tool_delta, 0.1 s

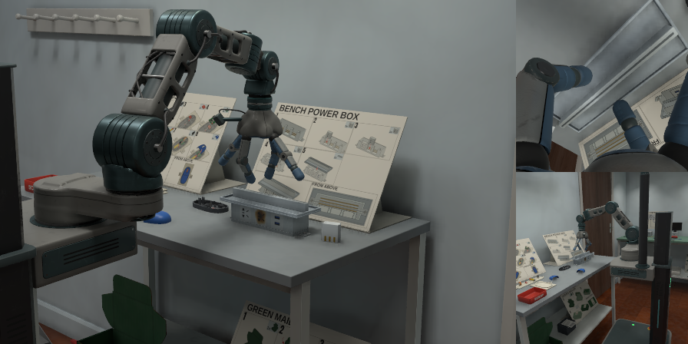R 5 391 1792, 0 100 0, 67 0 74, 41, tips 0 -28 158, 124 0 138, 0 32 158, -124 0 138. Base. Camera 523, 0 21 98, 100 0 0

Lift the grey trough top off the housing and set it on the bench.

R500500500500500500483t500511495i498500502m500485493r503500502 B500500500
